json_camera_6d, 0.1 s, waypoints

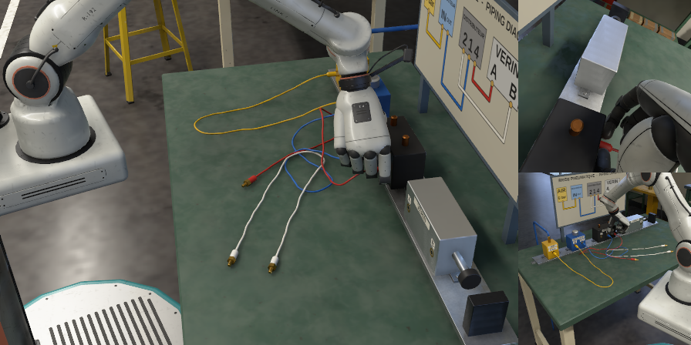R 253 -1 1505, 21 67 72, 1 73 -68, 6, tips 24 46 155, 28 84 156, 9 63 91, -14 61 80, -31 59 73. Base. Camera 1778, -4 -81 -58
{"arm": {"position": [0.253, -0.001, 1.505], "rotation": [0.978, -0.149, -0.146, 0.010, 0.731, -0.682], "gripper": 0.006, "thumb": [0.024, 0.046, 0.155], "index": [0.028, 0.084, 0.156], "middle": [0.009, 0.063, 0.091], "ring": [-0.014, 0.061, 0.080], "little": [-0.031, 0.059, 0.073]}, "base": [0.000, 0.000, 0.000]}

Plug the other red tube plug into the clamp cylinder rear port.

{"arm": {"position": [0.238, -0.013, 1.493], "rotation": [0.978, -0.150, -0.146, 0.010, 0.731, -0.682], "gripper": 0.008, "thumb": [0.024, 0.045, 0.155], "index": [0.026, 0.087, 0.157], "middle": [0.009, 0.061, 0.101], "ring": [-0.014, 0.058, 0.087], "little": [-0.030, 0.056, 0.078]}, "base": [0.000, 0.000, 0.000]}
